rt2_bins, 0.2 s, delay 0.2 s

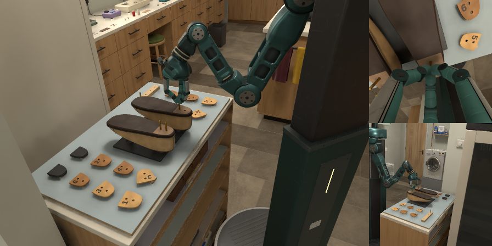R 252 316 154, 0 1 -100, -16 -99 -1, 0, tips 0 -6 152, 6 4 152, -6 3 152. Base. Camera -594 615 664, 77 -29 -57, -38 -92 -5

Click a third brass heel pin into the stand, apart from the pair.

0 128 128 140 128 128 128 255 128 124 130 132 131 131 123 132 131 128 128 128
